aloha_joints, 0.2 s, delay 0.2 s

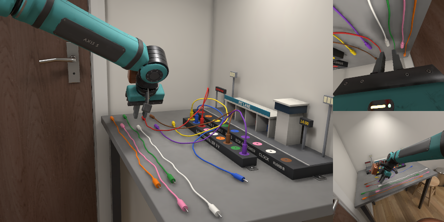R joints -15 -5 121 42 61 -96, 546 265 58, -1 60 -80, -100 -2 0, 20. Camera 292 -757 342, 31 92 -25, 95 -32 1
[-0.263, -0.095, 2.116, 0.729, 1.069, -1.671, 0.18]

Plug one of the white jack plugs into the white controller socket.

[-0.231, -0.078, 2.164, 0.891, 1.067, -1.815, 0.18]
